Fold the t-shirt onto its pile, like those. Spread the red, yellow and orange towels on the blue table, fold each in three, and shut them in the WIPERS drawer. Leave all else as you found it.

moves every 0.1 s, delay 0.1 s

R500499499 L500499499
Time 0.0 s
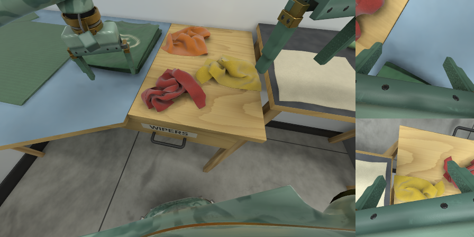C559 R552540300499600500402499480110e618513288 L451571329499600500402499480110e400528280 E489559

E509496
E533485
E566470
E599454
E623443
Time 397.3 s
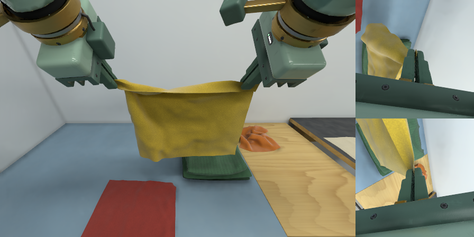C532 R537523322499574567499433574003e608498268 L464523321498574567490433574004e401511281 E500531

B496549500
B495552500
B495552500
B496549500
B496544500
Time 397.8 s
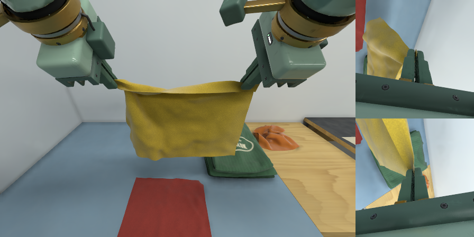C531 R537523322499574567499433574003e609498268 L464523321499574567490433574004e402511282 E500531

B497537500
B498528501
B498517501
hold
L503499499500500500500
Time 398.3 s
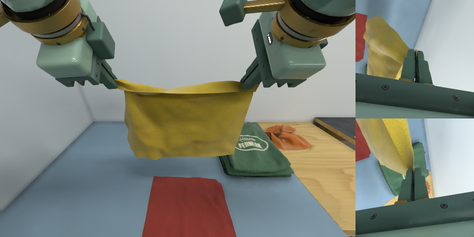C531 R537523322499574567499433574003e607498268 L464523321499574567490434574004e400511281 E500531

hold
hold
hold
hold
hold
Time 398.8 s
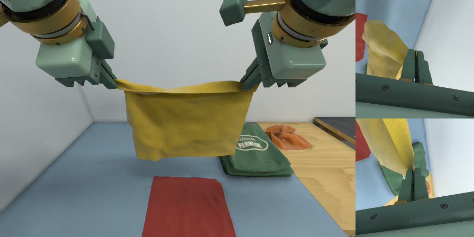C531 R537523322499574567499433574003e607498268 L464523321499575567490434574004e399511281 E500531

hold
hold
hold
hold
hold
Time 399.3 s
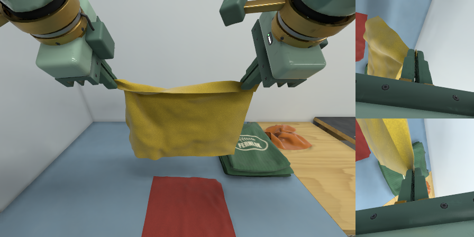C531 R537523322499574567499433574003e606498268 L464523321499575567490434574004e399511281 E500531

hold
hold
R499501506501500500500 L499501506501500500500
R499503514 L498503514
R498505522502500500500 L497505523502500500500
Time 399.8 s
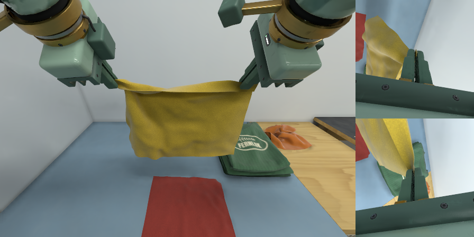C531 R537523324499574567499433574003e606498269 L464524323499574567490433574004e399512282 E500531

R497506528503500500500 L496506529503500500500
R496508533504500500500 L495508533504500500500
R497509536504500500500e497505509 L494510536504500500500e505531516
R497510538504500500500e492510516 L494511538504500500500e507534516
R497510538505500500500 L495511538505500500500
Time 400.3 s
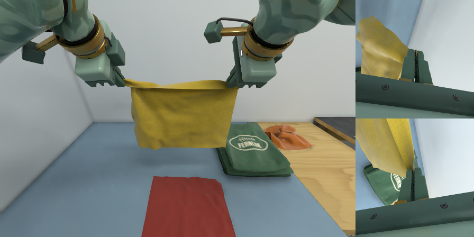C531 R535528341499570571499429570003e603501275 L461528340499571571490430570004e401524288 E500531

R497511538505500500500 L496511538505500500500
R498511537505500500500 L496511538505500500500
R498512536505500500500 L496512537505500500500
R498512536505500500500 L497513537505500500500
R499512537504500500500 L498513537505500500500
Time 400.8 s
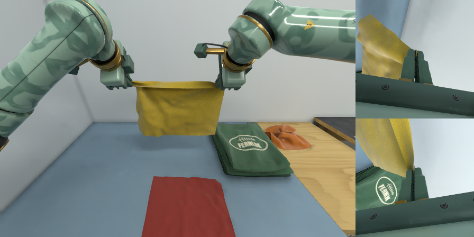C531 R534534361499565576499424565003e597508284 L459534361499565576491425565004e406540295 E500531

R500513537504500500500 L498513537505500500500
R500513536505500500500 L499513536505500500500
R500513536506500500500 L500513536506499500500
R501514536506500500500 L499514536506499499500
R501515536505500500500 L499515535506499499500
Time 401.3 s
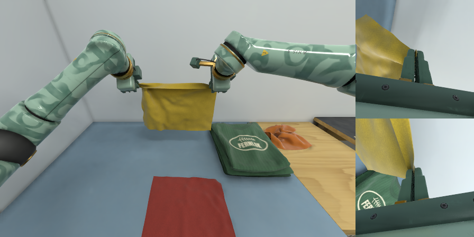C531 R533542382499559581499419559003e591516292 L459542381499559581490420559004e413549298 E500531

R500516536505500500500 L499516535506499499500
R500516535505500500500 L500517535506500499500
R501516535506500500500 L500517535505500499500
R501516534506500500500 L500517534505499499500
R500516531505500500500 L500516531505499499500
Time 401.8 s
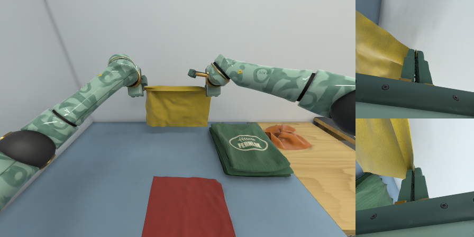C531 R533551401500552585499415552003e582527299 L458552401499553585488416552004e420553300 E500531

R500514528504500500500 L500514527505500499500
R500511522504500500500 L500510521504500499500
R501508515 L500507514503499499500
R501503507 L500502507
hold
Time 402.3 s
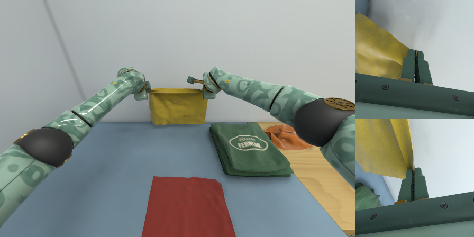C532 R533559413500548588500412548003e571536302 L458559413499548588485413547004e429553302 E500531

R500498499501500500500 L500498499501500500500
hold
R501499500
hold
hold
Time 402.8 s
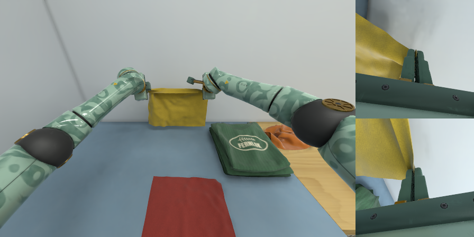C532 R533559414499547588500412547003e570536302 L458558413499547588486413546004e429553302 E500531

hold
R500498499 L499498499
hold
hold
hold
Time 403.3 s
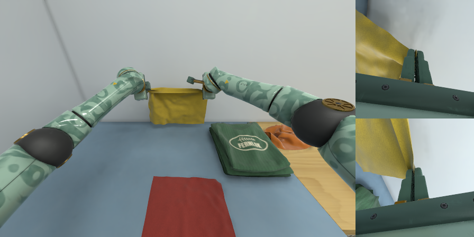C531 R533558414499547588500412547003e570536303 L458558413499547588485413546004e429553302 E500531

hold
L500499499
hold
hold
hold
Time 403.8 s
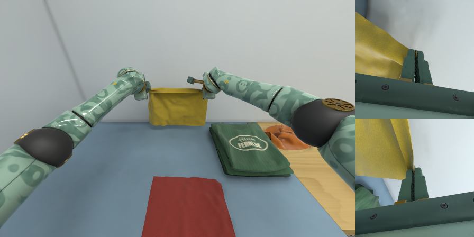C531 R533558414499547588500412547003e570536303 L458558413499547588485413546004e429553302 E500531

hold
hold
R500504497499500500500 L500504497499500500500
R500510494498500500500 L500510494498500499500
R499515490497500500500 L499515490496499499500
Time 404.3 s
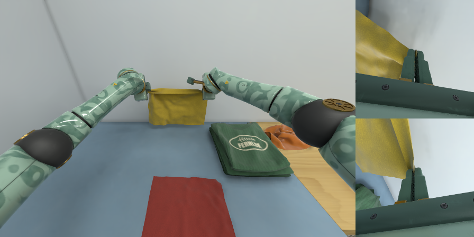C531 R533560413499548588499412548003e570536303 L458560412499548588485413547004e429553302 E500531

R498518487496500500500 L499518487495498498500
R500520482494500500500 L499519482494498498500
R500520478493501500500 L500519478494498497500
R500517475492501500500 L500516475493498497500
R500515472492500500500 L499515473492498497500
